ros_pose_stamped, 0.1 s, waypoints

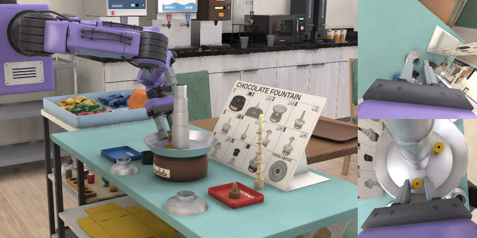R 496 -192 120, 7 -49 -87, -99 -13 0, 36. L 684 111 229, 9 -53 -84, 15 -83 54, 26. Base. Camera -310 -1543 537, 51 83 -23, 85 -53 0
right_pose: {position: {x: 0.4964, y: -0.1915, z: 0.1199}, orientation: {x: 0.727, y: -0.637, z: 0.193, w: 0.169}}
right_gripper: {position: 0.0362}
left_pose: {position: {x: 0.6843, y: 0.1112, z: 0.2291}, orientation: {x: 0.956, y: 0.086, z: 0.022, w: 0.280}}
left_gripper: {position: 0.0257}
base: {forward: 0.0000, left: 0.0000, turn_left: 0.000}

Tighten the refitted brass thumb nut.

right_pose: {position: {x: 0.4958, y: -0.1927, z: 0.1188}, orientation: {x: 0.877, y: -0.405, z: 0.236, w: 0.107}}
left_pose: {position: {x: 0.6840, y: 0.1110, z: 0.2293}, orientation: {x: 0.956, y: 0.085, z: 0.025, w: 0.278}}
base: {forward: 0.0000, left: 0.0001, turn_left: 0.000}
